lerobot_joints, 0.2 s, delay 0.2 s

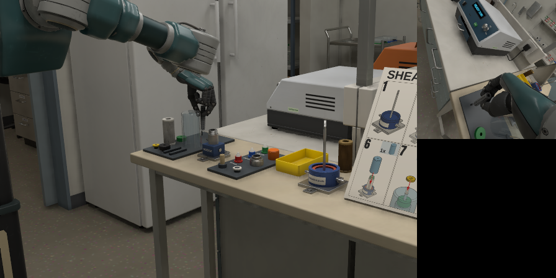R joints 67 4 -85 75 33 -104 115, 585 59 83, 1 1 -100, 67 -74 0, 4, tips 14 38 124, 25 60 126, 6 55 124, -10 40 62, -21 39 56. Torso joints 836. Base. Camera -476 -1179 462, 63 72 -27, 74 -67 -4
{"j1.pos": 66.7, "j2.pos": 4.1, "j3.pos": -84.8, "j4.pos": 74.8, "j5.pos": 33.2, "j6.pos": -103.6, "j7.pos": 115.4, "grip.pos": 4, "thumb_x.pos": 14.3, "thumb_y.pos": 38.3, "thumb_z.pos": 124.3, "index_x.pos": 24.6, "index_y.pos": 60.4, "index_z.pos": 126.2, "middle_x.pos": 5.5, "middle_y.pos": 54.8, "middle_z.pos": 123.7, "ring_x.pos": -9.8, "ring_y.pos": 40.4, "ring_z.pos": 61.5, "little_x.pos": -20.7, "little_y.pos": 39.4, "little_z.pos": 55.6, "t1.pos": 835.9, "forward.pos": 0.0, "left.pos": 0.0, "turn_left.pos": 0.0}

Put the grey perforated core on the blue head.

{"j1.pos": 67.8, "j2.pos": 19.1, "j3.pos": -82.8, "j4.pos": 91.5, "j5.pos": 35.5, "j6.pos": -106.6, "j7.pos": 114.3, "grip.pos": 0, "thumb_x.pos": 17.2, "thumb_y.pos": 51.2, "thumb_z.pos": 120.3, "index_x.pos": 22.5, "index_y.pos": 50.4, "index_z.pos": 123.2, "middle_x.pos": 5.4, "middle_y.pos": 52.6, "middle_z.pos": 122.7, "ring_x.pos": -9.7, "ring_y.pos": 41.3, "ring_z.pos": 56.9, "little_x.pos": -21.1, "little_y.pos": 40.4, "little_z.pos": 52.5, "t1.pos": 836.1, "forward.pos": -0.1, "left.pos": -0.2, "turn_left.pos": 0.0}
